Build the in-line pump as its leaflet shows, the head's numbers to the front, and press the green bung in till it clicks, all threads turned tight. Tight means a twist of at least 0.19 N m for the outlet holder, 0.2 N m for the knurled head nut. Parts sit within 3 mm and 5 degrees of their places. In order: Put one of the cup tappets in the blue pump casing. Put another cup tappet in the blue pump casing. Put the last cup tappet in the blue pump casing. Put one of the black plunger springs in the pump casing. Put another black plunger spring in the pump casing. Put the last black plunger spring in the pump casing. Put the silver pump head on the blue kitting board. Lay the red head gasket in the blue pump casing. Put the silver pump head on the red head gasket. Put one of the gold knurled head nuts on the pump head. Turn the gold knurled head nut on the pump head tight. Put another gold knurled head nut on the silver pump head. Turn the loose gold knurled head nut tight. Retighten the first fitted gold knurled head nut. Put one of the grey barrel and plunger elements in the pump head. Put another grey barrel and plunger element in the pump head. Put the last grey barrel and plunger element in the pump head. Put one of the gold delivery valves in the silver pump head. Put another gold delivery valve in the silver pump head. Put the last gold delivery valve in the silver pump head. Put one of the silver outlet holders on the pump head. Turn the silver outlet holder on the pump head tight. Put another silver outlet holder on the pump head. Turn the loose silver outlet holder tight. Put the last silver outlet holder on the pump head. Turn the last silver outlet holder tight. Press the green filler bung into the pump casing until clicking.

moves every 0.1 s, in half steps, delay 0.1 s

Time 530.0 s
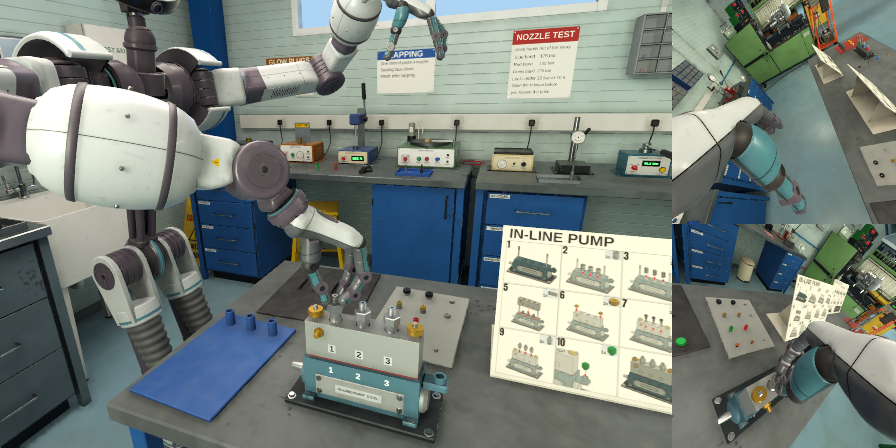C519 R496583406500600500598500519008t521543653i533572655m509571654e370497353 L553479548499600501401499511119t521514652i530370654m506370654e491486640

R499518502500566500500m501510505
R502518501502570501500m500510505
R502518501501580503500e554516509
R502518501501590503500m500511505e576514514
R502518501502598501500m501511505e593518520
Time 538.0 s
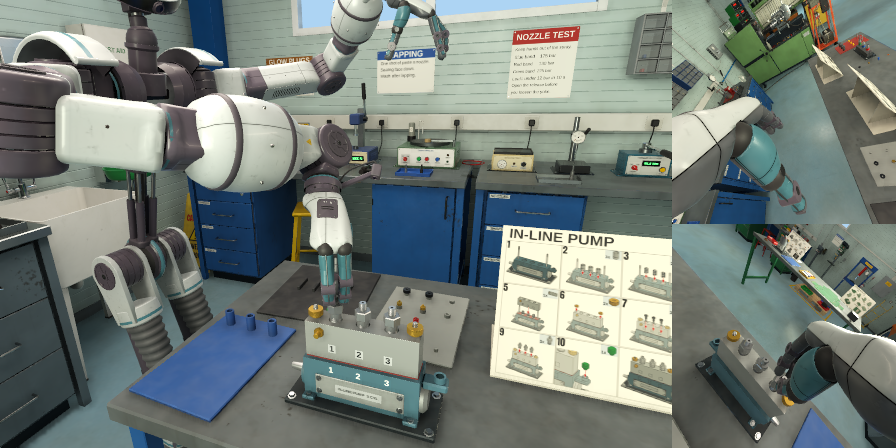C519 R496582406499600500518500402005t522544653i534568654m509571654e404504363 L554478548499600500401499511119t521514652i530370654m506370654e491486640

R496500498501394498500t499500500i500504501m500501501
R499502497501394498500t500499500e387482466
R497502496503398499500
R499500497504402497500i500501500e402486477
R497502496504410497500t500501500
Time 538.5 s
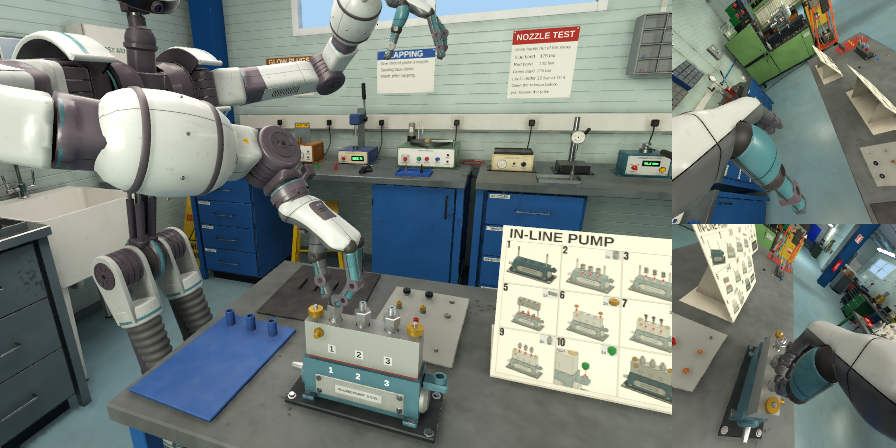C519 R496582406498600499586501450009t522543653i534572655m509572655e383500356 L553478548500600500401500511119t521514652i530370654m506370654e491486640

R499500497504422497500
R501498498504430497500e462484496
R501500498504434500500
R501500498504440500500
R501502498503446499500
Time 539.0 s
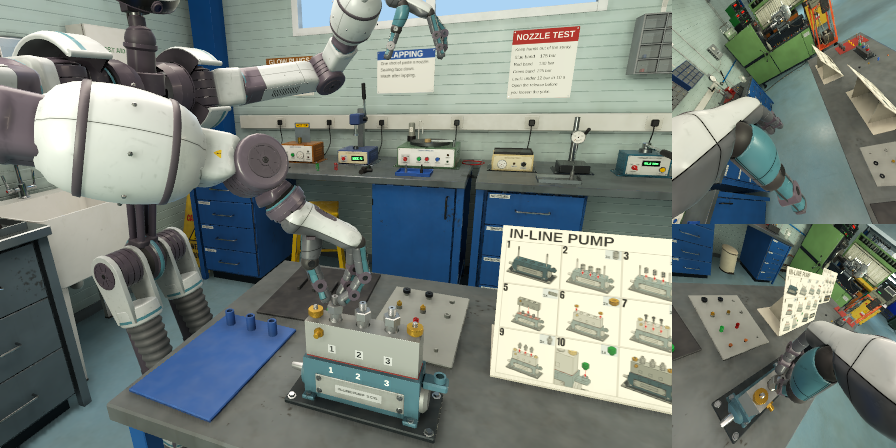C519 R495582406499600499598501521009t521543653i534572655m509572655e370496353 L553478548499600501401499511119t521514652i530370654m506370654e491486640

R502500496503448499500
R502500496503446499500
R501500498502444501500e517524502
R503500499502444501500e519544503
R502500501502442501500e525550504
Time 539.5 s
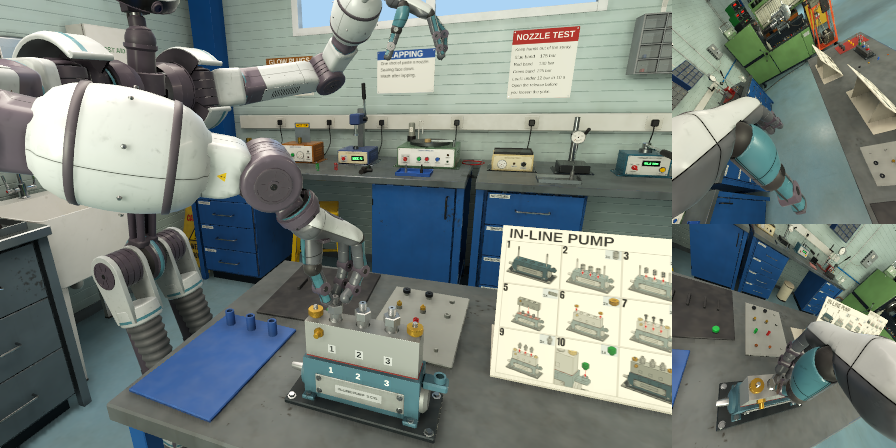C519 R496582406500600499578501562008t522544653i534572655m509572655e372498353 L553478548499600501401499511119t521514652i530370654m506370654e491486640

R500500500502434501500
R500502500501424503500
R503498499501416503500
R504500500501406503500e594512527
R504500502501398503500
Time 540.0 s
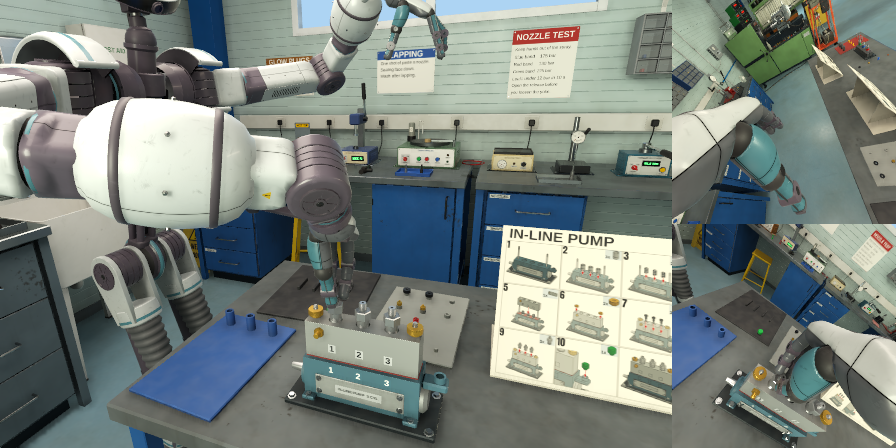C519 R496582405501600500521500598008t522544653i534572655m509572655e384507356 L553478548500600501401499511119t521514652i530370654m506370654e491486640

R504498502499396502500e608502539
R501504503498396504500e607494541
R504500502498396504500e602482542
R504498502498410504500
R502498501496450503500
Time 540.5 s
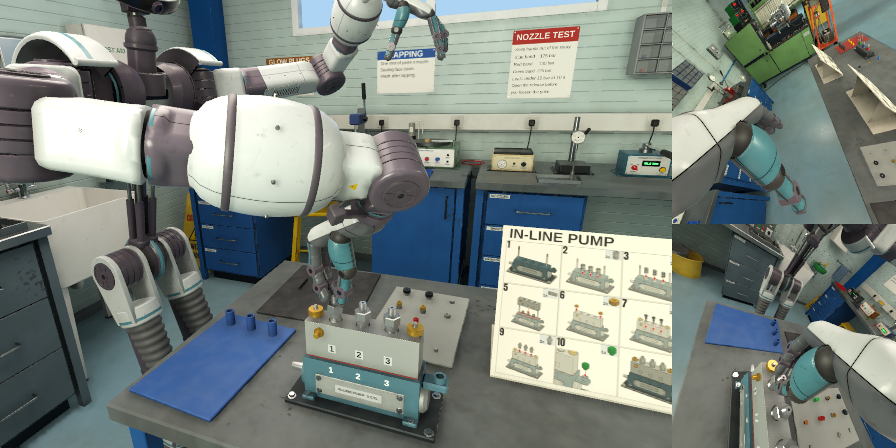C519 R496582406501600502433500574008t521544653i534572655m509572655e409507366 L554479548499600501401499511119t521514652i530370654m506370654e491486640

hold
hold
R498498499499500502500
R500500500
R502506501
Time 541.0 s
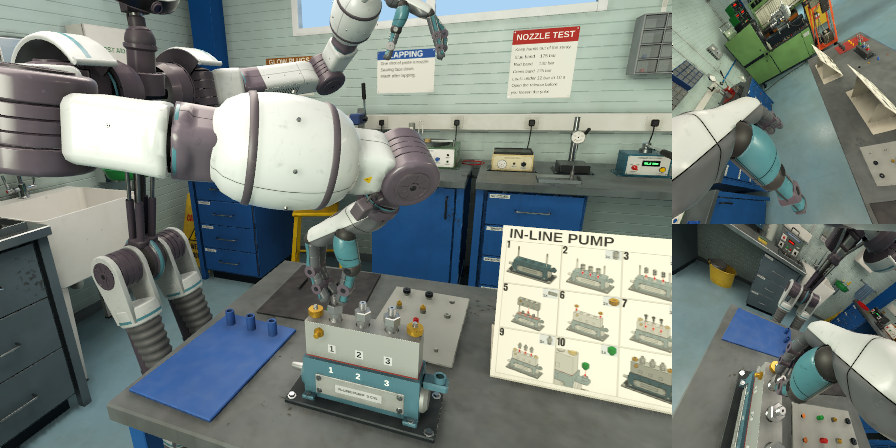C519 R496582406500600500423500564008t521544653i534572655m509572655e415506368 L553478548499600501401499511119t521514652i530370654m506370654e491486640

R500516500
R500520500500516500500e491504496
R498514499500556500500e461504480
R499514497500590500500m501503502e430508465
R498512495500604500500e411508460
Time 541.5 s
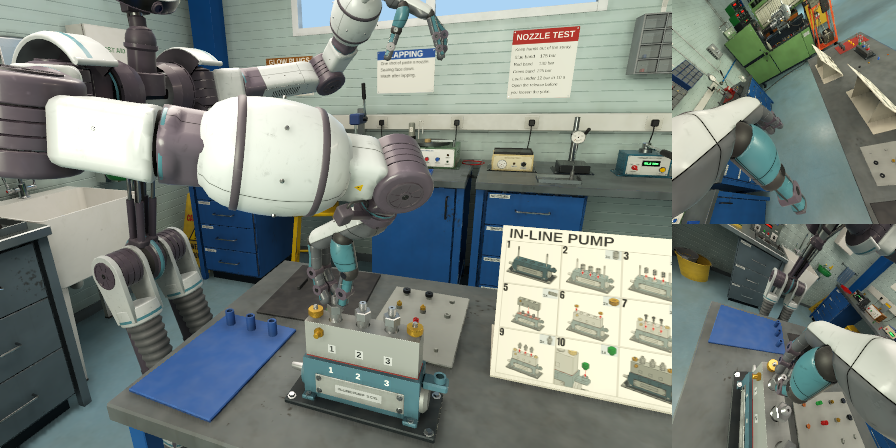C519 R496584406500600500451500587007t521543653i534572655m509569652e408507365 L553479548499600500401499511119t521514652i530370654m506370654e491486640

R498512495500606500500m501505503e400504459
R498512495501606498500m500506504e394498462
R497512496501602498500m500506504e395494468
R497512496501594498500e407488476
R497514496501586498500t500501500m501507505e422484481
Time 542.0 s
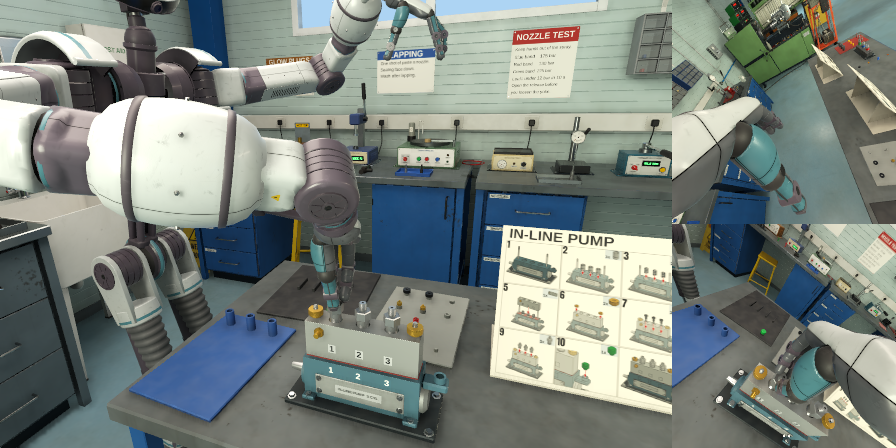C519 R496584406499600499541501591008t521543653i534572655m509570652e383505356 L553479548499600500401499511119t521514652i530370654m506370654e491486640

R498514499501576498500m501508505e437482486
R498514499501566498500t500502499e453484492
R498514499501560498500m500509505e465484494
R496514498503558499500m500510506e475486496
R498516499502556501500e479502496
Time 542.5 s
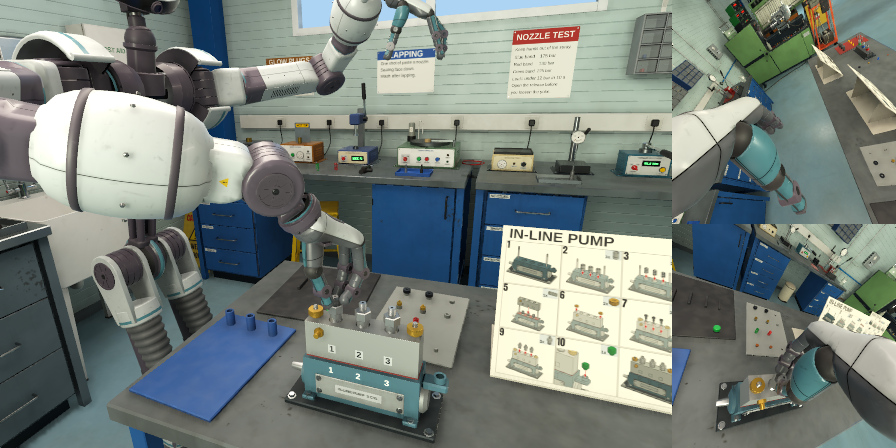C519 R496584406500600499584500555008t521543653i534572655m509570653e373500353 L553479548499600500401499511119t521514652i530370654m506370654e491486640

R498516499502556501500t501502500m501511506e480524499
R498516499500556500500e487532500
R498516499499558502500m501511506
R498518499501562503500m501511506
R501518498502566501500t501502500
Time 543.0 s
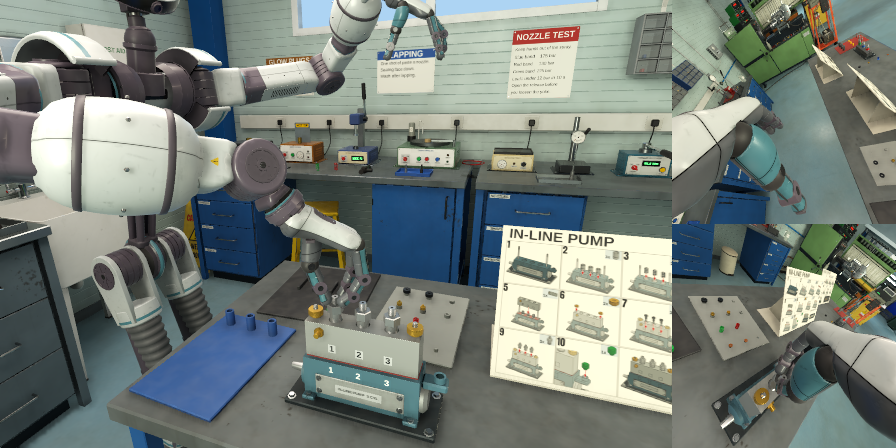C519 R495583406500600500600500505008t521544653i534572655m509571654e369503353 L553478548499600501401499511119t521514652i530370654m506370654e491486640

R501518498500572500500
R500518500499582502500m501511505e555520510
R501518498501592503500e576520514
R503518499502600501500t501501499m500511505e594524523
R501520498499604502500e606530529
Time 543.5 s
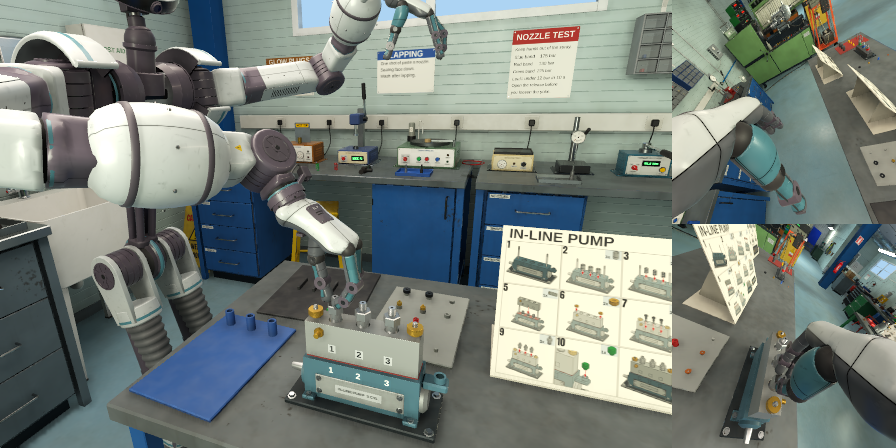C519 R496583406501600501577500436008t521544654i534572655m509572654e379508355 L553478548499600501401499511119t521514652i530370654m506370654e491486640

R501518498498606504500e609532537
R500518500500606504500e606534542
R500518500501604503500e604504543
R500516500501594503500e593466538
R500506500500558504500e560456523
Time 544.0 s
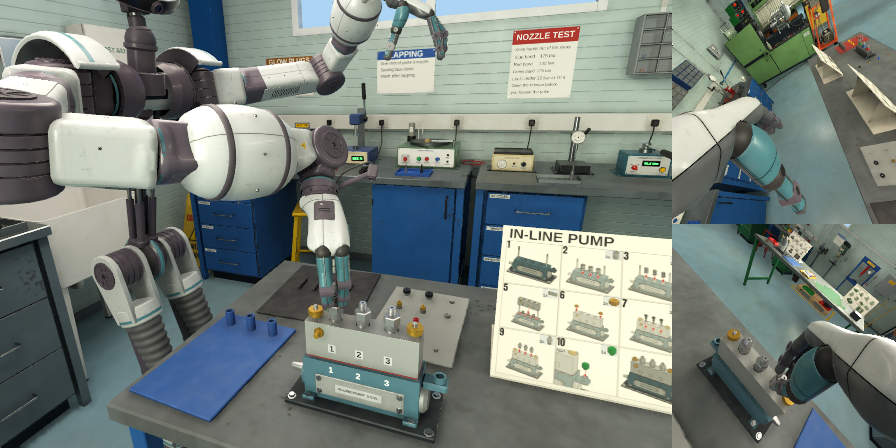C519 R496583407502600500491501400009t522544653i534572655m509573655e405512364 L553479548499600501401499511119t521514652i530370654m506370654e491486640

R500496500498512504500e522458509
R497498496499464502500m501509503e483456489
R496500496500430500500t499499501m501505502
R495500497502412501500m500493497e428472466
R496500498502402501500t499500500m499491496
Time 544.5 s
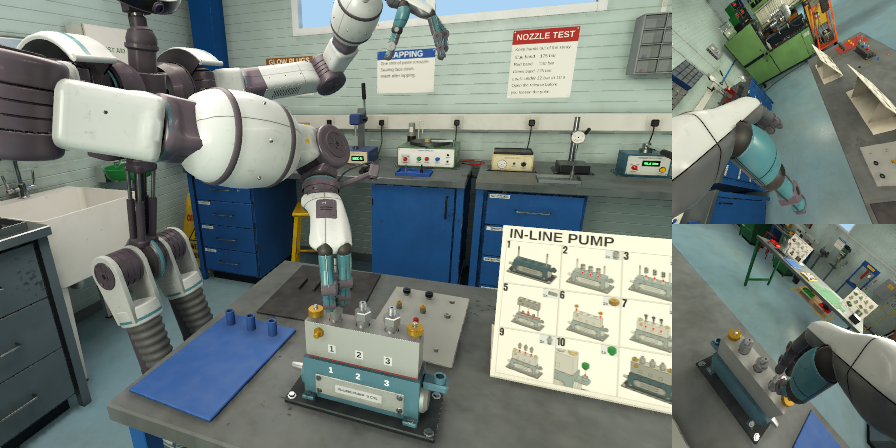C519 R496583406499600500510500400013t522543653i534572655m510581659e408501365 L554478548499600500401499511119t521514652i530370654m506370654e491486640

R498502499501396498500
R498504499501394498500m500497498
R498502499503398499500
R497500496504402497500t500501500e401492479
R497502496504410497500
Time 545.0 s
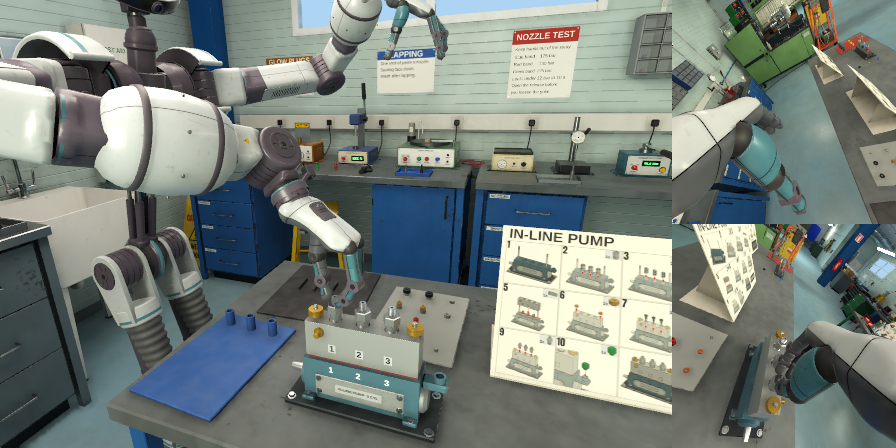C519 R495583406498600499591501458009t521543653i534572655m509573654e379498355 L553478548499600500401499511119t521514652i530370654m506370654e491486640

R499500497504422497500
R501502498504432497500e462486495
R501502498503436499500
R503500499503442499500
R501500498504446500500
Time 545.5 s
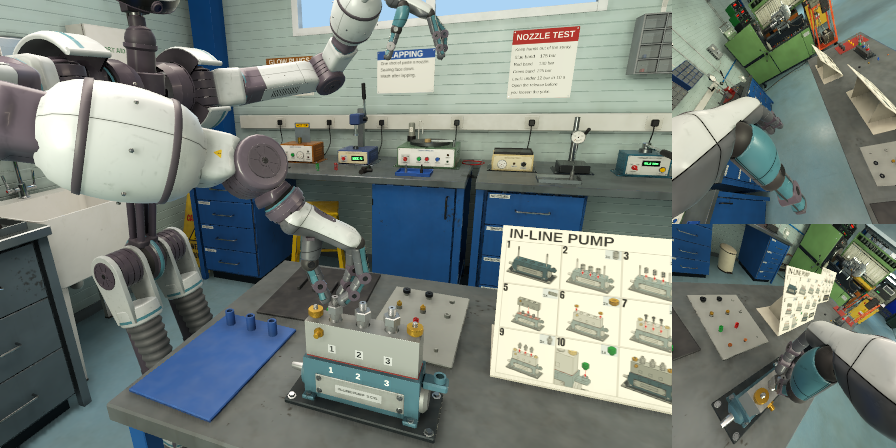C519 R495583406500600498599501515009t521544653i534572655m509573654e371494353 L553478548499600501401499511119t521514652i530370654m506370654e491486640

R501502498504448502500
R502500496502448501500
R504500497503446499500
R503502499502446501500
R502500501502446501500
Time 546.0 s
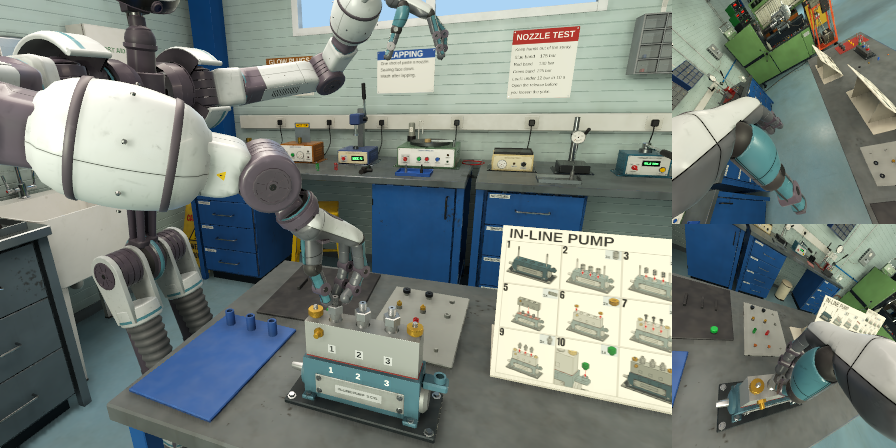C519 R496583406500600499577500564009t521544653i534572655m509573654e374496354 L553478548499600501401499511119t521514652i530370654m506370654e491486640

R500500500502438501500
R500502500502428501500
R502502501501418503500e571522515
R504500500501408503500
R504500500501400503500e602512529
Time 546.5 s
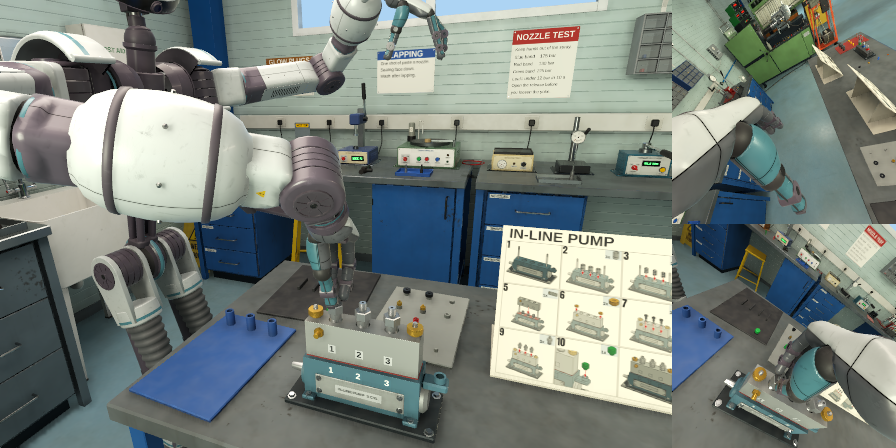C519 R496582406501600500517500599009t521544653i534572655m509573654e388503357 L553478548500600501401499511119t521514652i530370654m506370654e491486640

R502502501498396504500
R504498502498396504500e606500542
R503498504498396504500
R501498503496402503500e586492543
R499502502496438503500
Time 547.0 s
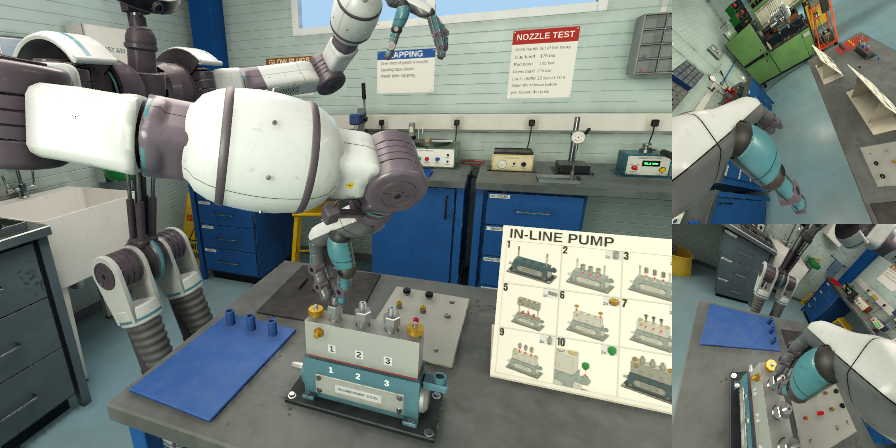C519 R496582406501600501436500577009t521544653i534572655m509573654e409504365 L554478548500600501401499511119t521514652i530370654m506370654e491486640

hold
R499502497498496504500
hold
hold
hold
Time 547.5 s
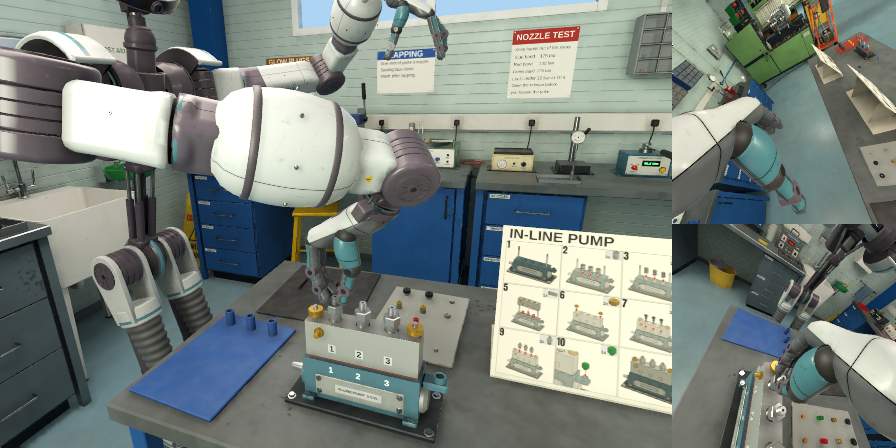C519 R496582405500600501423500564009t521544653i534572655m509573654e415503369 L553478548499600501401499511119t521514652i530370654m506370654e491486640

R501500503
hold
R499502502
R499502502
hold
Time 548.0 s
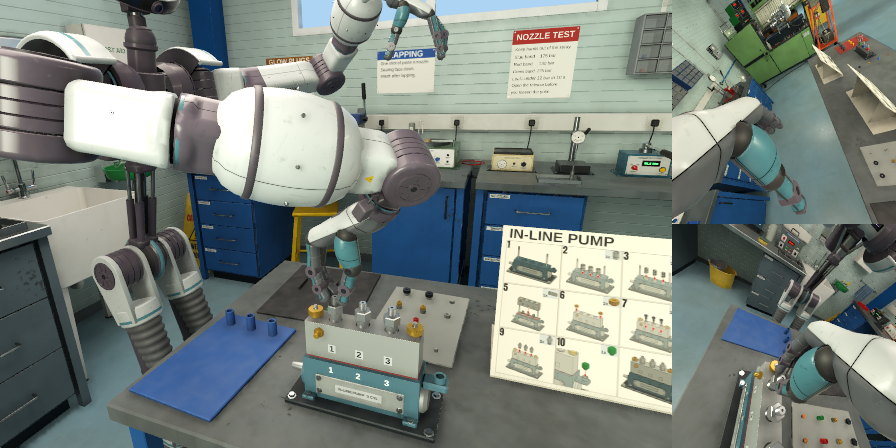C519 R496582406500600500423500564009t521544653i534572655m509573654e416503369 L553478548499600501401499511119t521514652i530370654m506370654e491486640

hold
hold
R500510500
R500520500500508500500
R500518500500544500500e472508484
R499514497498582499500e438506467
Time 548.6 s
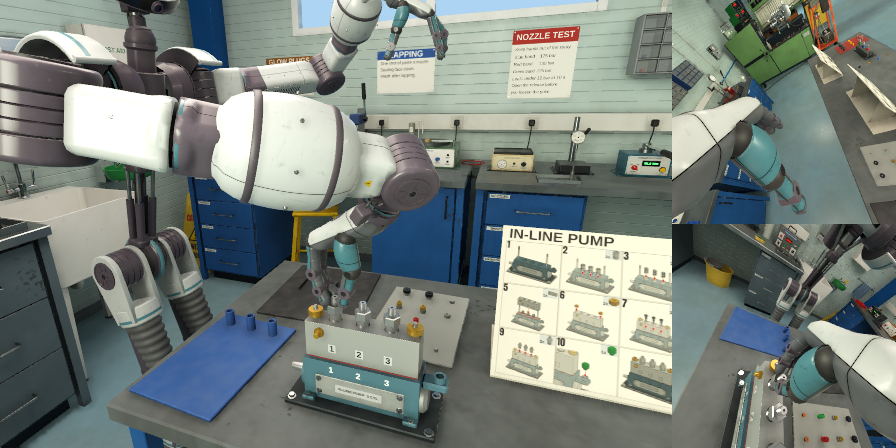C519 R496584406500600500427500569008t522543654i534572655m509571653e415504369 L553478548499600501401499511119t521514652i530370654m506370654e491486640

R498512495500600500500m500502503e413506459
R498512495501604498500m500503503e403504458
R498514495501606498500t500502499m500504504e395500460
R497514496501604498500e395494465
R497514496501598498500m500505504e406488473
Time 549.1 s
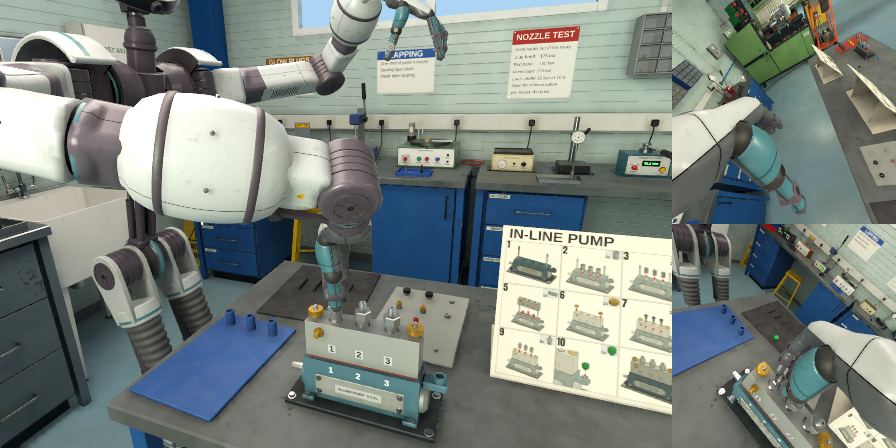C519 R496584406500600499511501599009t521542653i534572655m509570652e395503359 L553479548499600500401499511119t521514652i530370654m506370654e491486640

R497514496501590498500t500503499m500506505e419484479
R497514496503578499500t500504499m501507505e436482486
R496514498503566499500m501508505e451482491
R496516498501558498500t501505499m501509505e465480494
R496516498500556500500
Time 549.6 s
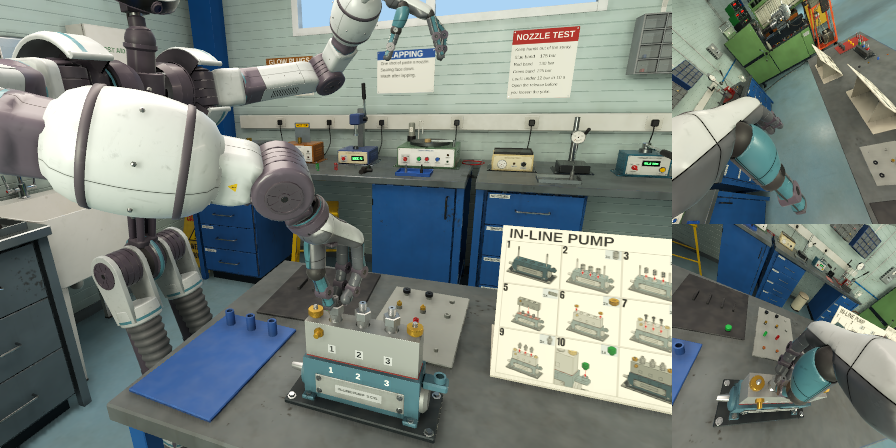C519 R496584406500600499578500563009t521542653i534572655m509569653e375496354 L553478548499600500401499511119t521514652i530370654m506370654e491486640

R496516500502554501500m501510506
R497516501502552501500e483508498
R497516501501552503500t501505499m501510506e483532498
R496518500501552503500t502505499e485548499
R497518501502558501500m501510506e496544500
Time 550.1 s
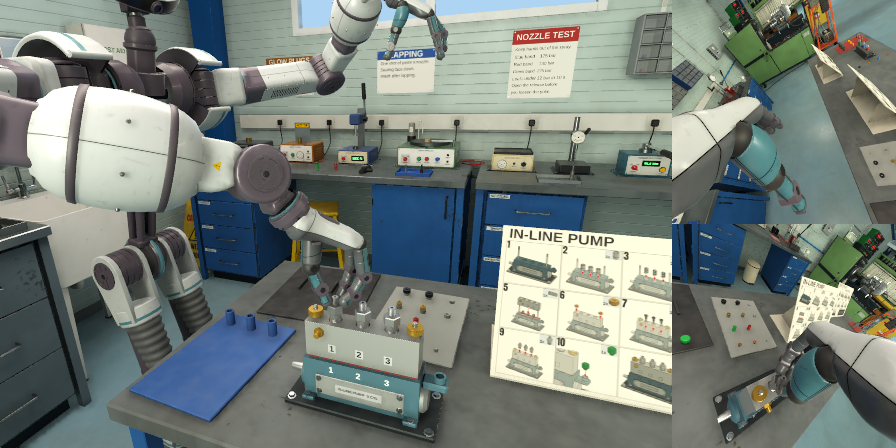C519 R496584406500600500598500519008t521543653i534572655m509571654e370500353 L553478548499600501401499511119t521514652i530370654m506370654e491486640

R497518501502564501500m501510505
R499520502499568502500m501510505
R501520503499574502500
R501520503501586503500e563520512
R501520503502596501500e583520517
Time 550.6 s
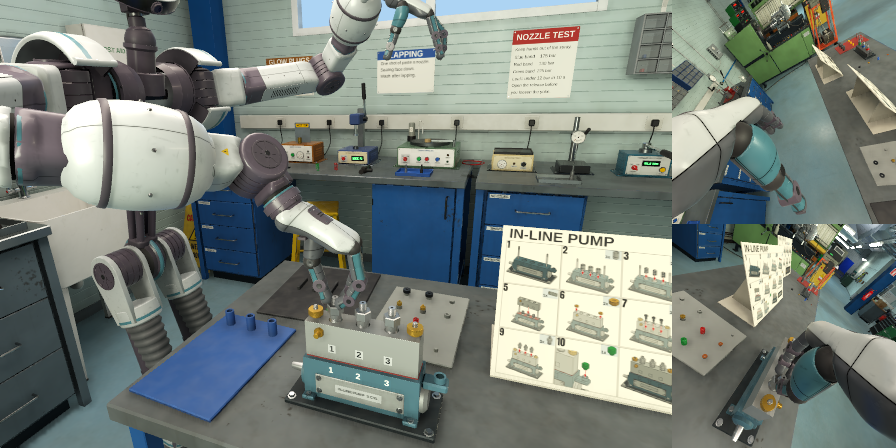C519 R495584406501600500589499454008t521544653i534572655m509573655e377506354 L553478548499600501401499511119t521514652i530370654m506370654e491486640

R502520501501600503500m500509505e599524525
R502520501501604503500e607528532
R502520501501606503500e609532537
R502520501501604503500e605528541
R502520501502604505500t501503500e601502544
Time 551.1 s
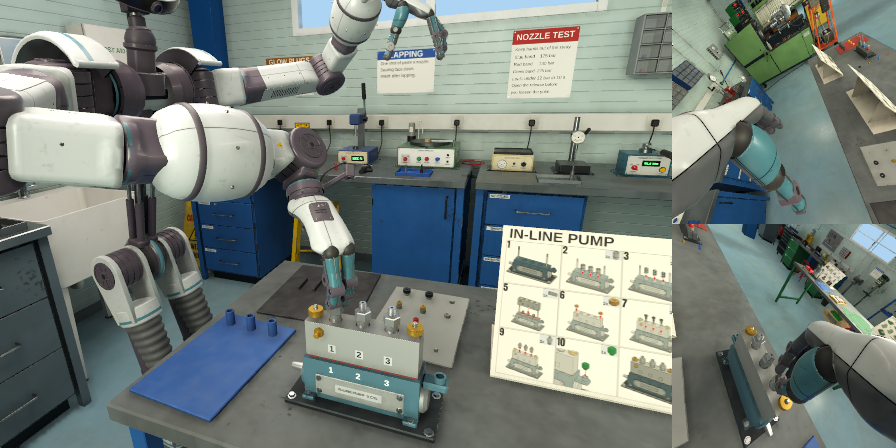C519 R496583407502600500523500403008t522544653i534572655m509573655e397510360 L553479548499600501401499511119t521514652i530370654m506370654e491486640

R502514501500586504500e578492537
R500504500501546503500m501508504e539496520
R498498499501494503500
R499500497502442501500t500501500
R497500496500408500500t500500499m501505502e429468464
